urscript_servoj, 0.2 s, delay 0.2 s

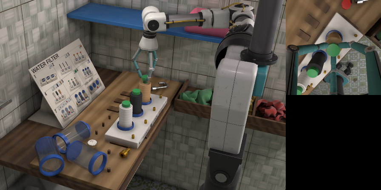R joints 44 86 -51 111 82 -83 -163, 452 -538 966, 5 -2 -100, -99 -13 -4, 30, tips 0 -21 199, 18 10 199, -19 12 199. Torso joints 430. Base. Camera -25 841 1702, 29 -82 -50, -93 -36 5
servoj([0.7696, 1.4954, -0.8849, 1.9399, 1.4328, -1.4436, -2.8407])
rq_move(212)
set_thumb([0.000, -0.021, 0.199])
set_index([0.018, 0.010, 0.199])
set_middle([-0.019, 0.012, 0.199])
set_torso([0.430])
set_base([0.000, 0.000, 0.0000])

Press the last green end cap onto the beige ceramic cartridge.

servoj([0.7414, 1.5306, -0.8989, 1.9614, 1.4258, -1.3557, -2.8380])
rq_move(234)
set_thumb([0.000, -0.003, 0.193])
set_index([-0.006, -0.005, 0.190])
set_middle([0.005, -0.002, 0.190])
